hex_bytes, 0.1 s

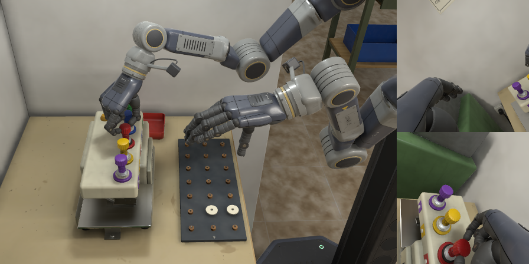R -158 673 858, -1 100 0, -63 0 -78, 15, tips 18 26 107, 17 67 108, 6 44 65, -10 42 58, -22 41 52. L 54 523 641, -47 88 -7, 87 47 13, 96, tips 15 12 123, 21 -106 124, 4 -106 125, -13 -107 122, -28 -104 102. Base. Camera 1661, 2 62 79, 100 -4 0

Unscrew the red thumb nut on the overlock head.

8008008008027FFA9BCE88008008008008008008007FA8217FD7F28148047FA80C8018037FC800800800000800800800800800800800800800800800800800800800800800800
